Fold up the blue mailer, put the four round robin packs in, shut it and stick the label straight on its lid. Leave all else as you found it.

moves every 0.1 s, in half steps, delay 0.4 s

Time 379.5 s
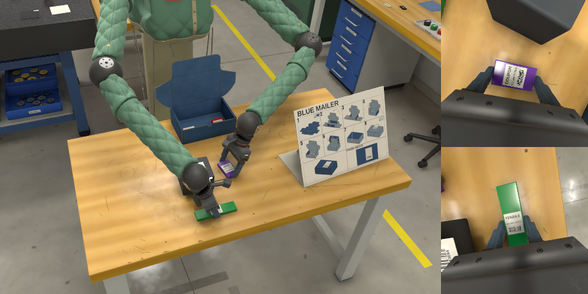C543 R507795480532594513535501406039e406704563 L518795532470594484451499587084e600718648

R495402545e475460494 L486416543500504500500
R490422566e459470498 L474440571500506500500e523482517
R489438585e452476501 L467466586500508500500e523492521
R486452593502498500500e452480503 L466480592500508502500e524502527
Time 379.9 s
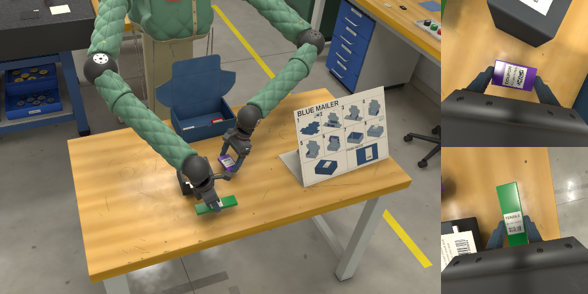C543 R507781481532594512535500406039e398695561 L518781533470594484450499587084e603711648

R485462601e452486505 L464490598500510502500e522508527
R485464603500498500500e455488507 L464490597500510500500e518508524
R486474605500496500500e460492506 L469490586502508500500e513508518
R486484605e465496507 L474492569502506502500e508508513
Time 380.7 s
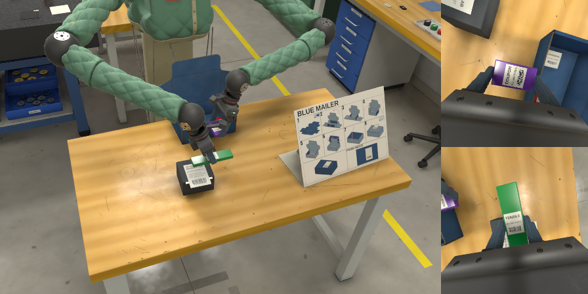C543 R502760518532594512537499407039e369681563 L505769566468594487460500592084e615707660

R486528605e484514504
R487526603500498500500e488512504
R488526595e494520503 L502498500
R495516586504486499490e502516500
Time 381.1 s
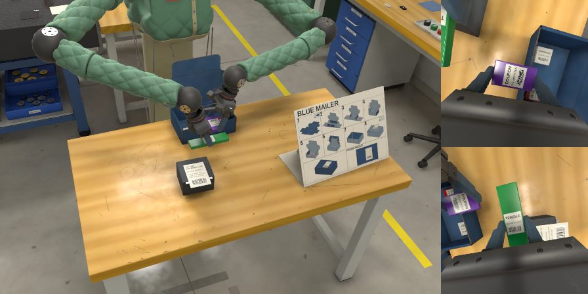C543 R498762543531594513538500407039e360681565 L504769570468594487461499592084e615706660

R499520573508480501490
R504516556510478500500
R509508545
hold
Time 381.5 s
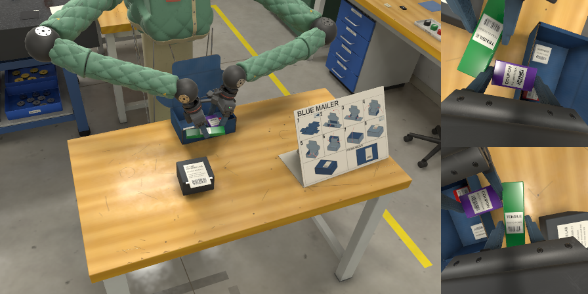C543 R495766555532594507530496405046e355680567 L504769573469595490459497591084e616707661

hold
hold
hold
hold
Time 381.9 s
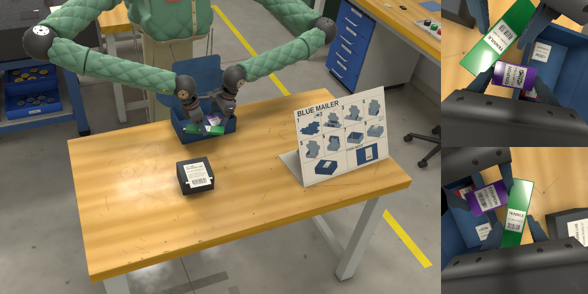C543 R493767559533594505529495404053e354680567 L504770573470595491458495591084e616707660

R510508537 L494486485
L493488493
L492488501
L491488509
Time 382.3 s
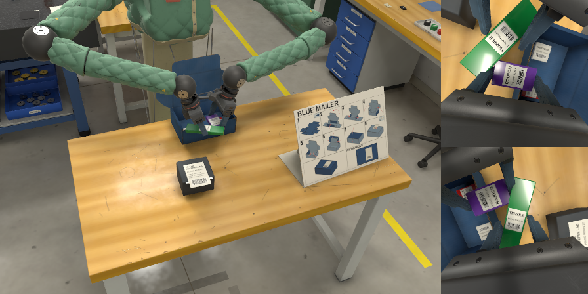C543 R493767559532594506529496404053e354681567 L504770573470595491458496591084e616707660

L490488516
L487490524
L481492535
L474494544
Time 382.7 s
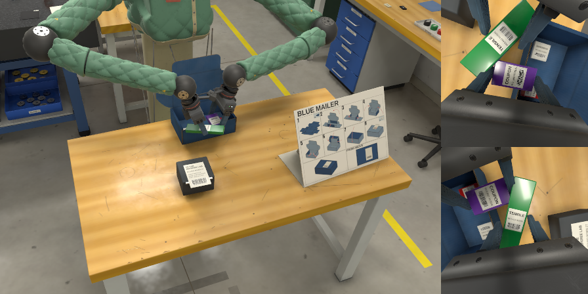C543 R493768561532594510533499406053e355681567 L504769576470595489458498591084e617708663

L467496550e498510502
L464500556e496508499
R500498502500496500492 L466500554e496510499
L474500542e496512499
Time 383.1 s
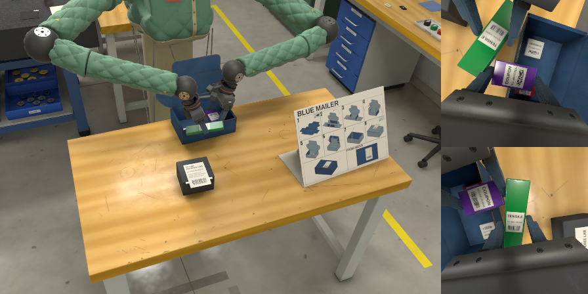C543 R494768562532594512536499407044e355682567 L502769582469594487460499592084e619709665

R502496502500498500500 L486498524e495508497
R502496502 L494496513
hold
hold
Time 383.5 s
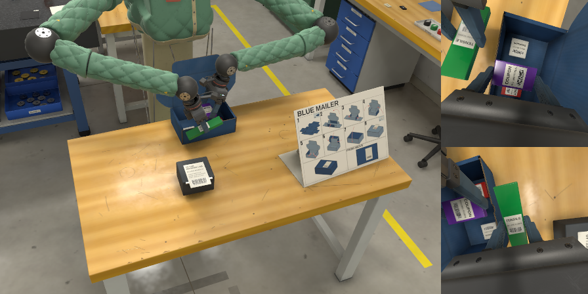C543 R494769563531594513539500408039e356682567 L494769593468594487461500592084e619710666

hold
R502496500496500511500e533486489 L500520502e494508503
R502496498491500522500 L500544502
R507496495486500530500 L502566502
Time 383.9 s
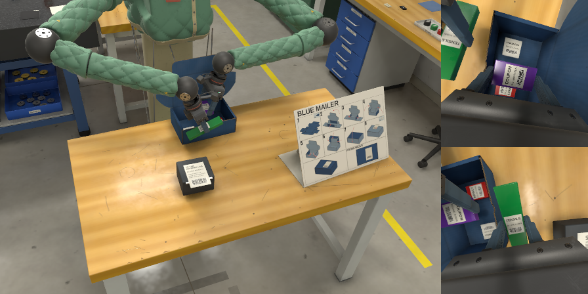C543 R495769563531594514539500408039e356682567 L493769595468594487461499592084e619710666

R505500493487500534500 L503578504
R505494493487500532500 L500574502
R501494496488500526500 L499564504
R500494500492500515500e545486491 L499546504e492522501
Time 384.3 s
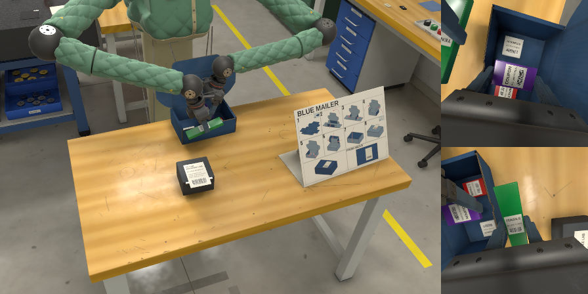C543 R495769562518598508539500408039e364677564 L493778595468594487461499592084e618714667

L500526502500500500510
L498508502500500500509
L498502502
hold
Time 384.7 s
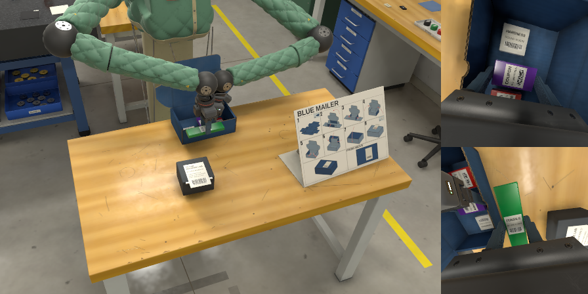C543 R496769561500600501539501408039e376672562 L493792595468594487461499592084e616721668

L500494502
L500468502
L500440502
R500496502 L500416502
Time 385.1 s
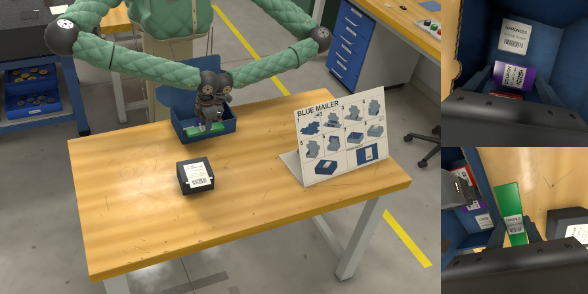C543 R495769561500600500539500408039e376671562 L493794595468594487461499592093e616722668

L505404503500500498491
L530414512503500493500e522442501
R499498508 L560436519504500489479
R497500535 L585456526506500485500
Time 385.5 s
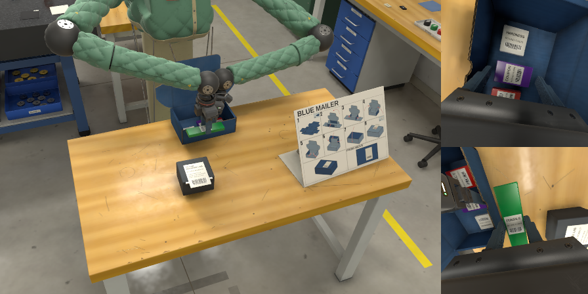C543 R496769561500600500539501408039e376671562 L493783595468594487461499592093e617717668

R494502566 L596470530507500481488
R490504591 L600476533509500480500
R486510605e510508498 L602476531509500480488e533456544
R487522601e520514497 L600478529509500480500
